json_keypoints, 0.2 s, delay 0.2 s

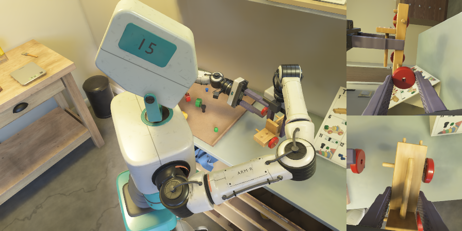R 499 -50 202, 0 0 -100, 26 -97 0, 52. L 524 67 192, 40 -91 -12, -26 1 -97, 46. Base. Camera -5 -581 987, 15 69 -70, 94 -32 -12
{"right": {"points": [498.0, -49.3, 322.3, 489.4, -15.0, 202.2, 507.7, -84.1, 202.5]}, "left": {"points": [475.7, 176.3, 206.3, 515.5, 67.8, 160.1, 532.7, 67.0, 224.0]}, "base": [0.0, 0.0, 0.000]}

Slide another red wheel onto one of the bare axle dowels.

{"right": {"points": [497.6, -49.1, 323.1, 490.3, -19.6, 203.0, 506.1, -79.1, 203.2]}, "left": {"points": [481.8, 148.3, 205.8, 524.8, 37.6, 172.9, 539.1, 41.3, 227.1]}}
